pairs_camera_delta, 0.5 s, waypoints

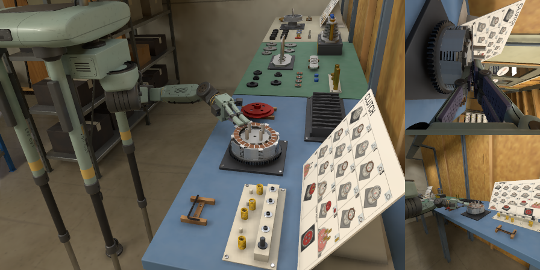R 135 -39 1104, 47 52 -71, -1 -80 -59, 2. Base. Camera 605, -8 -87 -49

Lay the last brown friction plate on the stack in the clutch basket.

position x=-3 y=-6 z=+3 rotation rx=-0.1 ry=+0.0 rz=-0.1 grip=+15 | base forward=+0 left=+0 turn_left=+0.0
